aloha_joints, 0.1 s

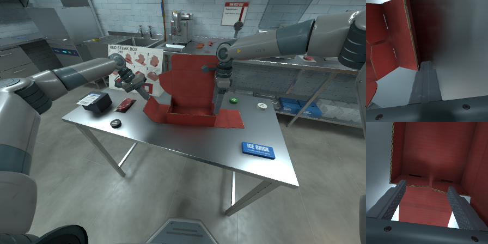R joints 116 20 -124 84 -60 72 -39, 667 -125 86, -3 1 -100, 100 -1 -3, 83. L joints 91 43 -91 74 113 -72 27, 733 248 49, 8 -47 -88, 2 88 -47, 0. Torso joints 657. Base. Head 4 45. Camera 134 8 485, 71 5 -71, 8 -100 0
[1.591, 0.758, -1.590, 1.292, 1.977, -1.255, 0.473, 0.00, 2.033, 0.356, -2.159, 1.463, -1.042, 1.252, -0.681, 0.65, 0.657, 0.000, 0.000, 0.000, 0.075, 0.781]

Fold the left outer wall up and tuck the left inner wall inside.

[1.600, 0.832, -1.621, 1.527, 1.789, -1.043, 0.677, 0.00, 2.013, 0.353, -2.165, 1.455, -1.044, 1.245, -0.687, 0.66, 0.656, 0.000, 0.000, 0.000, 0.075, 0.781]
